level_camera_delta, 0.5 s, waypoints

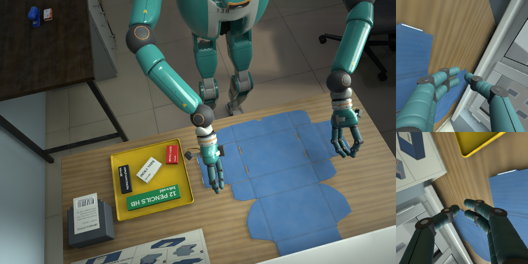R 6 925 304, 17 67 -72, 15 71 69, 8, tips 0 -13 146, 12 12 146, -12 12 146. L 442 923 411, 17 57 -80, 43 -78 -46, 8, tips 0 13 146, 12 -12 147, -12 -12 147. Base. Camera 1774, -5 88 48, 100 6 0

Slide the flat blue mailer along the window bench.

R512544499497500499499t500499499i500500500m500500500 L501547499500500500500t500501500i500500500m500500500
